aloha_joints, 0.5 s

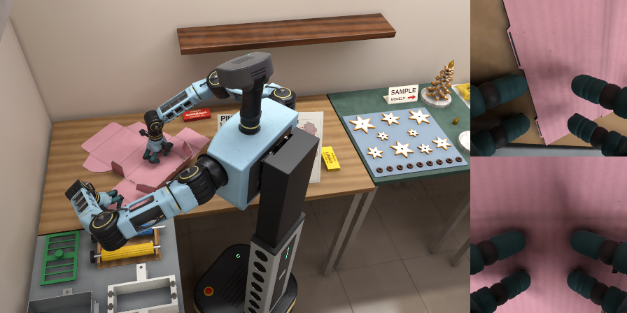R joints 85 4 -117 64 -83 63 -33, 509 -9 -4, 1 0 -100, 4 -100 0, 31, tips 19 -24 109, 19 23 109, -19 23 109, -19 -23 109. L joints 60 64 -83 84 -73 67 -89, 450 302 3, -8 -43 -90, -14 -89 44, 30, tips 19 23 109, 19 -23 109, -19 -23 109, -19 23 109. Torso joints 748. Base. Camera -461 807 1351, 39 -56 -73, -80 -60 3
[1.041, 1.121, -1.444, 1.467, -1.281, 1.161, -1.546, 0.27, 0.019, 0.023, 0.109, 0.019, -0.023, 0.109, -0.019, -0.023, 0.109, -0.019, 0.023, 0.109, 1.476, 0.073, -2.034, 1.110, -1.445, 1.102, -0.582, 0.27, 0.019, -0.024, 0.109, 0.019, 0.023, 0.109, -0.019, 0.023, 0.109, -0.019, -0.023, 0.109, 0.748, 0.000, 0.000, 0.000]

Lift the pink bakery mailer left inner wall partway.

[0.986, 1.134, -1.397, 1.435, -1.144, 1.137, -1.695, 0.27, 0.019, 0.023, 0.109, 0.019, -0.023, 0.109, -0.019, -0.023, 0.109, -0.019, 0.023, 0.109, 1.448, 0.056, -2.043, 1.072, -1.447, 1.095, -0.598, 0.34, 0.018, -0.028, 0.112, 0.019, 0.027, 0.112, -0.019, 0.030, 0.114, -0.019, -0.030, 0.113, 0.746, 0.000, 0.000, 0.000]
